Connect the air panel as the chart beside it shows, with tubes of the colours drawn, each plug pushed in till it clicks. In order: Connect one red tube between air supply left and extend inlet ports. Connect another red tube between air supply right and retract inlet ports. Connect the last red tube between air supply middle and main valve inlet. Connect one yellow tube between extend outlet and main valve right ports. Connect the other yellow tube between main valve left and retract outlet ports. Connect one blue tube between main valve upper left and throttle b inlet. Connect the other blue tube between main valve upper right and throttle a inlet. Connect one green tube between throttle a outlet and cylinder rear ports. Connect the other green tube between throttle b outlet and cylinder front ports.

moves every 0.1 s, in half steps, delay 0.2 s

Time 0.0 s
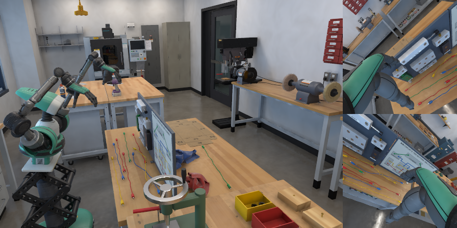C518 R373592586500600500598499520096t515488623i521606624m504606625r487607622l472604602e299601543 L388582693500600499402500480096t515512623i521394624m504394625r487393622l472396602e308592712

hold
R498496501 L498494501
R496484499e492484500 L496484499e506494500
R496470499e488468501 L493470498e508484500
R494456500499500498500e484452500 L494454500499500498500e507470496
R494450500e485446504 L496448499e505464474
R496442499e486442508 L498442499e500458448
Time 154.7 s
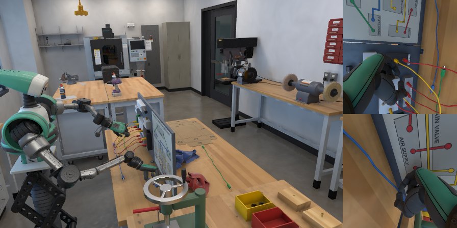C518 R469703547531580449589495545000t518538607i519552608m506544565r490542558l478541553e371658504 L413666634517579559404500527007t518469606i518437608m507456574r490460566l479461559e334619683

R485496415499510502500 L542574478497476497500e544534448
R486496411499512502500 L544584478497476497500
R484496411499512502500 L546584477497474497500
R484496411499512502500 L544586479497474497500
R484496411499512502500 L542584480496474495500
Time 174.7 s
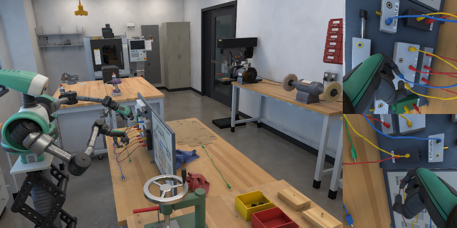C518 R418675607545578458573494568007t518531607i518563608m506544574r490540566l479539559e374657528 L414652681514583555402502522007t518469606i518437608m506456574r490459566l478461559e308608697

R486574456503536503500 L480490472508466500500
R486572456501536502500 L462486454506478500500
R490566457502532501500 L452492439504488501500
R495564458502524501500 L451512435
R502558462501516502500 L464532446
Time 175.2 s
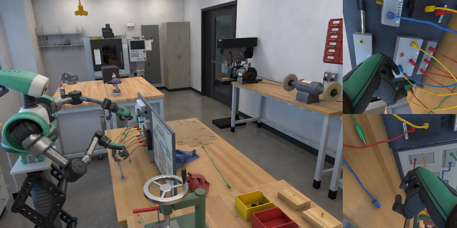C518 R413693595528580447591495541007t518531607i518563608m506544574r490540566l479539559e367664526 L408649674498579562400501495007t518469606i518437608m506456574r490459566l478461559e316607695

R506546469500510500500 L485544469
R507530481500506500500e497500488 L499538488
R504514493
hold
hold
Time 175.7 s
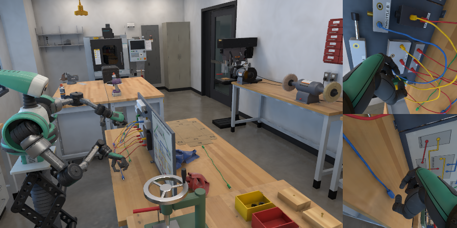C518 R414705587521581445595495530007t518531607i518563608m506544574r490540566l479539559e365666523 L402657665496578562400500494007t518469606i518437608m506456574r490459566l478461559e319609694

L500500500
R500502500
R501516502
R499530504500498500500
R497534505
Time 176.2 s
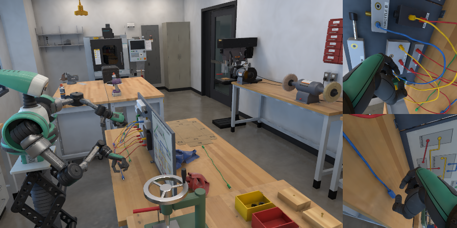C518 R414706587521581445595495530007t518531607i518563608m506544574r490540566l479539559e364666523 L402657665496578562400500494007t518469606i518437608m506456574r490459566l478461559e319609694

R499530502t500503500i500497500
R501524502t500504500i500495500
R500520500
R500512500t500503499i501495500
Ri501495500
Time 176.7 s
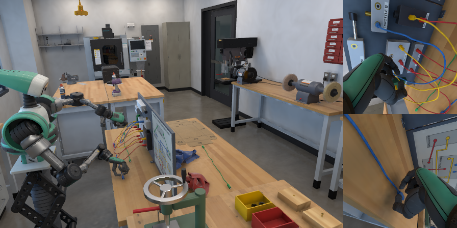C518 R414713588522581445595495531003t518534607i518560608m507544574r490540566l479539559e363667524 L402657665496578562400500494007t518469606i518437608m506456574r490459566l478461559e319609694

Rt501502500i501495500
Rt500502500i500495500 L500500500
Rt500503500i500495499
Ri501495499
Rt500503500i501495499
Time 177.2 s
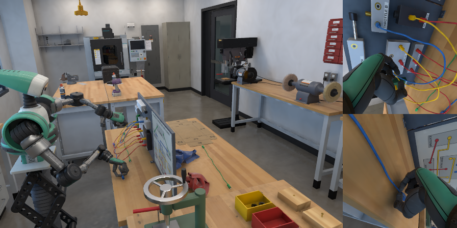C518 R414714588522581446595495531000t518537606i519554608m507544574r490540566l479539559e363667524 L402657665496578562400500494007t518469606i518437608m506456574r490459566l478461559e319609694

Rt500504500
Ri501495499
Rt500502499i500498499
R499494496t500505497i500494497m500500498r500501498l500500499
R499484496t500508495i501491495m500500497r500500497l501500497
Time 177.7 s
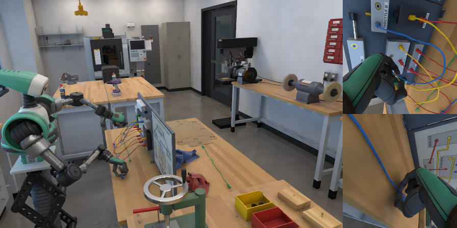C518 R414713588522581446595495531000t518538607i519553609m507544574r490540566l479539559e363667524 L402657665496578562400500494007t518469606i518437608m506456574r490459566l478461559e319609694

R500472500t501509495i502491495m500500497
R499466504t500506496i501494496m500500497r500500497l501501497
R498456507t500504498i501496498m500500497r500500497l501500498
R496454507m500500497l500500498
R497468505m500500497r500500497l500500498
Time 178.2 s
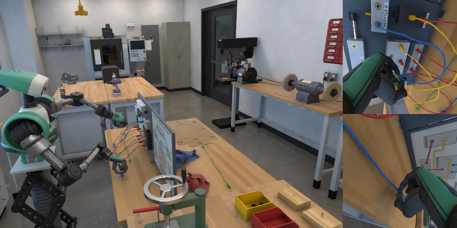C518 R413707589522581446595495531000t518538607i519552608m507544570r491540562l479540556e364667524 L402657665496578562400500494007t518469606i518437608m506456574r490459566l478461559e319609694

Rm500500497
Rr499501498l500501499
Rl500501499
Rr499502499
R506498484 L497502490
R514498459e508494461 L493506475
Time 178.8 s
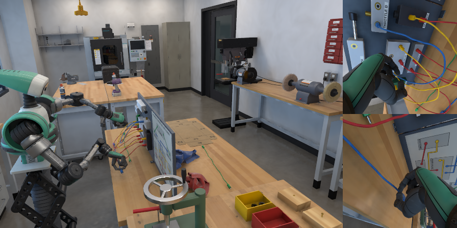C518 R413703589522581446595495531000t518538607i519552608m507544566r490541558l479540553e364666524 L402657665496578562400500494007t518469606i518437608m506456574r490459566l478461559e319609694

R523500432e510492437 L487510454
R528500413498500501500e506488424 L483512438
R530498407e502488418 L484518426
R530496407499500502500e498482418 L483526424
R530498407499502502500e496480418 L486536427498498499500
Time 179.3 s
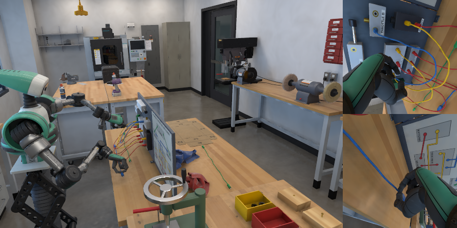C518 R418703575522580445595495531000t518538607i519552608m507544566r490542558l478541553e365664509 L399659656496578562400500494007t518469606i518437608m506456574r490459566l478461559e325611690

R530498407e495474421 L492542432498494499500
R530500407498502501500 L496550435498492499500
R532498406498500501500 L499556438498490499500e553530450
R532498406496500501500 L502558441497488497500
R530498407 L505560443499488496500
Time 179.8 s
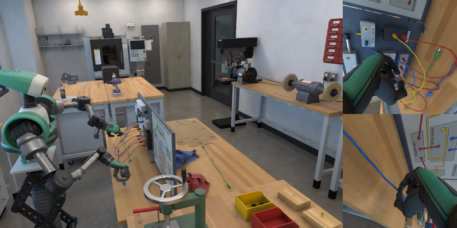C518 R425702552521580444595497530000t518538607i519552608m507544566r490542558l478541553e363657489 L396669638495579561401501490007t518469606i518437608m506456574r490459566l478461559e337618680

R530496407 L503562445499490496500
R530498407 L505562445497490497500
R530498407498502501500 L506562448497488497500
R528498407 L509564450497488497500
R530496407499500502500 L515562458498490499500e520534445
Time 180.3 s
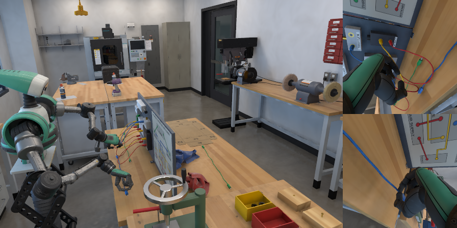C518 R433702526520579442595498530000t518538607i519552608m507544566r490542558l478541553e359647473 L397686622490580559402503479007t518469606i518437608m506456574r490459566l478461559e346629666

R530498407 L522560467498490499500e517528448
R532498406498500501500 L529556477497490497500e512524455
R530500407t500505497m500501499 L533554485497492497500
R527498418498500501500 L531544491499494496500
R521496434 L524532496499496498500
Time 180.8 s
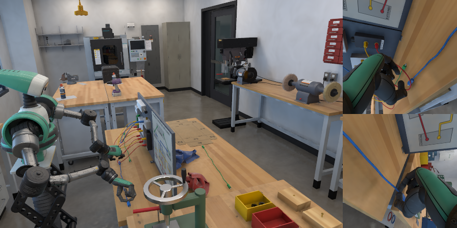C518 R440701505519579441595499530000t518538607i519552608m507544566r490542558l478541553e355634462 L402700615486581556405505470007t518469606i518437608m506456574r490459566l478461559e350636653

R513498457 L516520498
hold
hold
R499498502
L498498501500498500500
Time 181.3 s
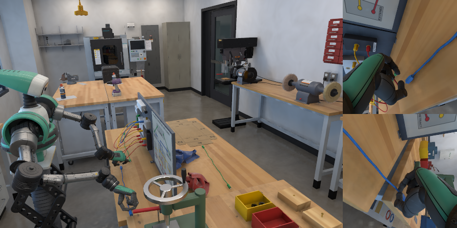C518 R443701492519579441595500530000t518538607i519552608m507545565r490542558l478541553e353629460 L406706614485582556405505468007t518469606i518437608m506456574r490459566l478461559e350639650

hold
hold
L500500500
hold
L502508493499506498500
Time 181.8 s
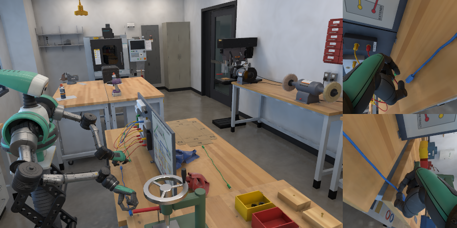C518 R443701493519578441595499530000t518538607i519552608m507545565r490542558l478541553e353629460 L406706614485582556406505467007t518469606i518437608m506456574r490459566l478461559e350639649

L505520482498512499500
L505530480498514501500
L505534486i500501500
L503532495t500496500i501505500
L499528498
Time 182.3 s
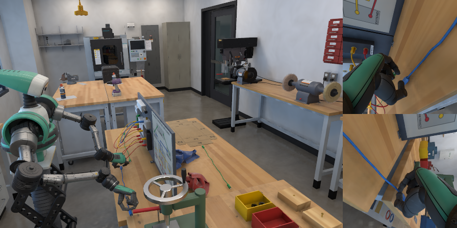C518 R443701493519578441595499530000t518538607i519552608m507545565r490542558l478541553e354629460 L407711611489582556404505474007t518469606i518437608m506456574r490459566l478461559e350641647

L500518500t500496500i501505500
Li500505500
Li500505500
Lt500498500i500505500
Li501505500
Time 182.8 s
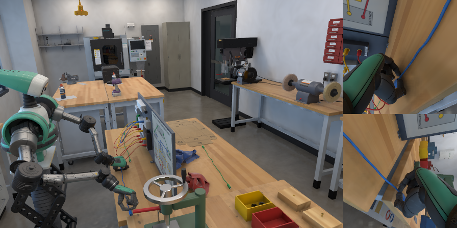C518 R443701493519578441595499530000t518538607i519552608m507545565r490542558l478541553e354629460 L407715610489582556404505474000t517464606i519443608m506456574r490459566l478461559e349642646

Lt501497500i501505500
Li501505499
Lt500496500i500505499
Lt500496500i500505499
Lt500496500
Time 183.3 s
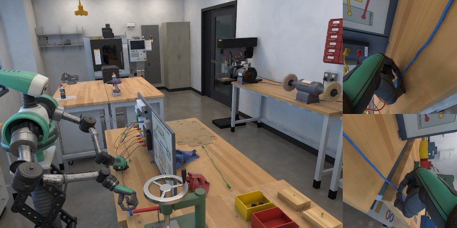C518 R443701493519578441595499530000t518538607i519552608m507545565r490542558l478541553e354629460 L408715610490582556404506474000t518462607i519447608m506456574r490459566l478461559e349642646

L496500501t501498498i501503498
L496492501t501495496i501506496m500500498r500500498l501500498
L498480501t501492495i502509495m500500497r500500497
L499468498t501492496i502508496m500500497l501500497e508482506
L501460496t501495498i501505498m500500497r500500497
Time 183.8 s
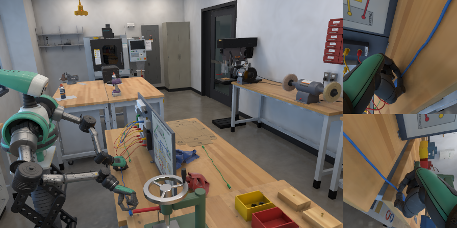C518 R443701493519578441595500530000t518538607i519552608m507545565r490542558l478541553e353629460 L407714610489582556404505474000t518462606i519447608m506456573r490459565l479461559e349642647

L502452493t500496498i499504498m500500497r500500497l500500498
L502460493m500500497l500500498
L501478498m500500497r500500497l500500498
Lm500500497r500499498l500499498
Lr500499498
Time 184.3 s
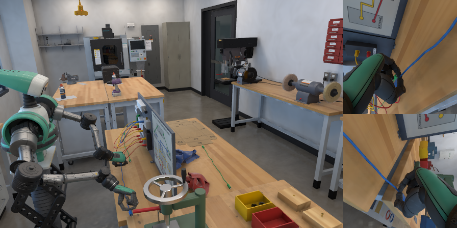C518 R443701493519578441595499530000t518538607i519552608m507545565r490542558l478541553e353629460 L408704609489582556404505474000t518462607i519448608m506456568r490460561l479461555e351638648

Ll500499499
Lr500499499
hold
R495494514 L499494498500504500500m500499500
R487486537 L499484496500512500500
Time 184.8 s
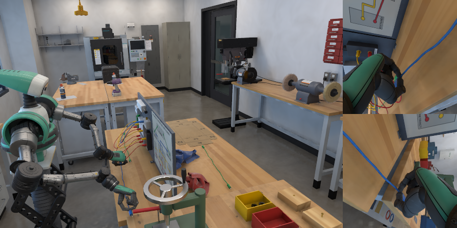C518 R443701493519578441595499530000t518538607i519552608m507545565r490542558l478541553e354629460 L408704609489582556404505474000t518462607i519448608m506456566r490458558l478459553e351638648

R479474568e514516515 L500472494502520499500
R471466591 L500462492502528501500
R467460605 L499456490501530502500
R465460607 L501454489501532502500
R465460607 L501456489500532500500e499464534
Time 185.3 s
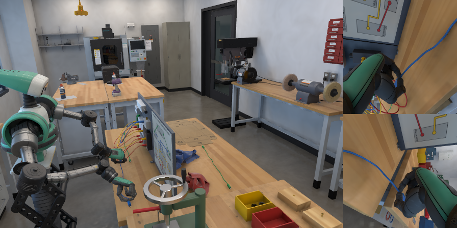C518 R438695510519579441595499530000t518538607i519552608m507545565r490542558l478541553e357635464 L408697607499582557400505492000t518462607i519448608m506455566r490458558l478459553e351633653

R465460607 L502456493500532500500e497462534
R465460607 L501456496501532502500e494462537
R467456605 L502456499501532502500
R472454595500496500500 L503456503501532502500
R480450578500486500500 L504456507501532502500
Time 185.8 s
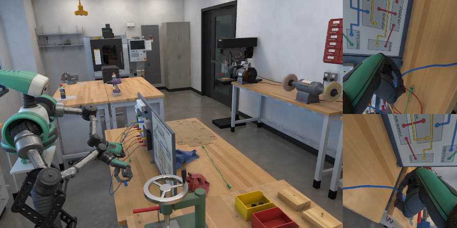C518 R430685536519579441595499530000t518538607i519552608m507545565r490542558l478541553e365647479 L409686605514582556402504520000t518462607i519448608m506455566r490458558l478459553e350624662

R489450557502476499500 L505456511501532502500
R494454539504466499500e509480489 L504458515501532502500
R500456529506460498500e503470472 L505460519501532502500
R503454524506458498500 L508460523501530502500
R504450522506460498500t500506497i501495497r500501499l500501499 L509462525501530502500
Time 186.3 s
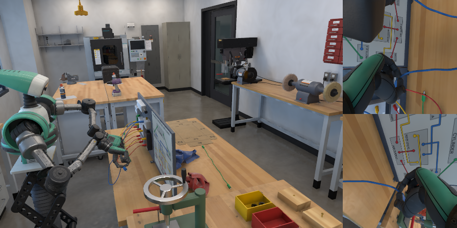C518 R428673551532579448586498551000t518538607i519552608m507545565r490542558l478541553e369646482 L411676608528582550411502546000t518462607i519448608m506455566r490458558l478459553e344616673

R504450522506460498500t500507496i501494496m500500499 L507462527501530502500
R506450521505458496500i501493496r500501498l500501498 L506462529501532502500e459462540
R505450519505458496500t500508495i501493495m500500498 L509460531501532502500
R505450519506458498500t501509495i501492495 L509462531501532502500
R507448519506460498500 L508460529501530502500m500500499
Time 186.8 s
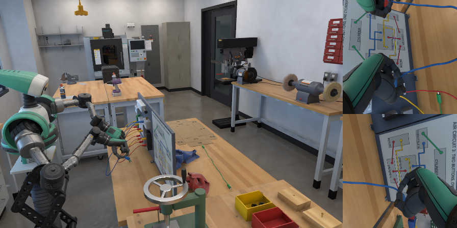C518 R430661557549580467563494578000t518538607i520552608m507545564r490543556l478542551e368639475 L413666615540582541427501568000t518462607i519448608m506455566r490458558l478459553e335608684

R507450519506460498500 L508462529501530502500t501494497i501505497r500499499l500499499
R507450519506458498500 L509462531501530502500i501506496m500500498r500499498
R508448521506458498500 L509464531501532502500t500493496i501507496l500499498
R510450520504458499500 L509462531501532502500i501506497
R510452520504460499500 L508462529501532502500i501506496m500500499
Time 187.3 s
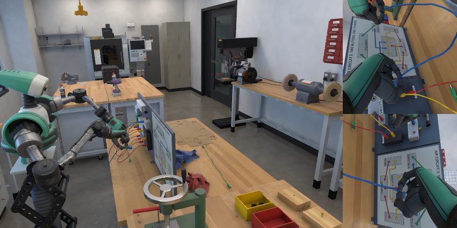C518 R432648563558581490531489594000t518539606i521551608m507545563r490543556l478542551e367630469 L416657622548582529448500585000t518462606i519448608m506455564r490457557l478458552e325601690

R509452518506460498500 L508462529501530502500t501492496i502507496e477476508
R507458517506466498500 L507468525501526502500t500493496i501506496
R506466513504474499500 L505474517501522502500t500496498i500504498
R503480510502482499500 L503486510501514502500i498503498m500500501l501500501
Rt500506497i499495497 L502492506r500500501
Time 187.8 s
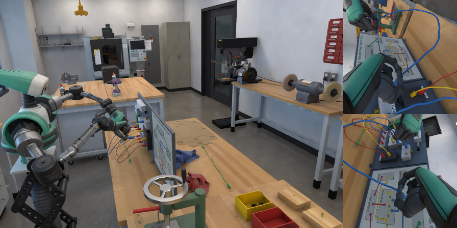C518 R434637569559580511501486599000t518539606i521551608m507545563r490543556l478542551e369627470 L419648628553583517469500595000t517461606i520448608m506455563r490457556l478458551e320597692

Rt499504498i498496498 Lm500500502
Rm500500501r500500501l501500501 Ll500501501
Rt500504498i500496498m500500502l501499501
hold
Rr500500501
